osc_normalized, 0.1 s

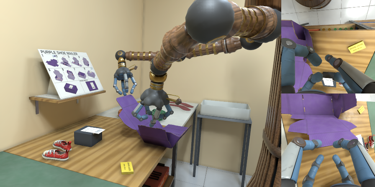R 833 -82 256, -34 36 -87, 79 61 -5, 54, tips 0 -39 179, 34 0 179, 0 34 180, -34 0 179. L 513 280 177, 14 -16 -98, -65 73 -21, 14, tips 0 0 179, 34 0 132, 0 -34 132, -34 0 132. Base. Camera 206 1183 471, 37 -91 -16, -92 -38 3

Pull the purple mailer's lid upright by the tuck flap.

[0.000, 0.000, 0.000, 0.000, 0.000, 0.000, 0.55, 0.000, 0.005, -0.006, -0.036, 0.000, -0.012, 0.000, -0.030, -0.014, 0.036, 0.000, -0.012, 0.000, 0.000, 0.000, 0.000, 0.000, 0.000, 0.85, 0.000, 0.000, 0.000, 0.000, 0.000, 0.000, 0.000, 0.000, 0.000, 0.000, 0.000, 0.000, 0.000, 0.000, 0.000]
